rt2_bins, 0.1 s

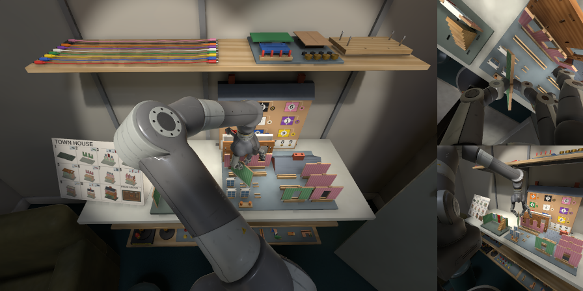R 539 -139 210, 3 -5 -100, 37 -93 5, 0, tips 0 -12 175, 30 95 176, 0 11 177, -30 94 176. Base. Camera 19 132 889, 68 -21 -70, -30 -96 0

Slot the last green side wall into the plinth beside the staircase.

0 128 144 127 128 128 114 255 128 128 128 128 128 128 128 128 128 128 128 128 128 128 128
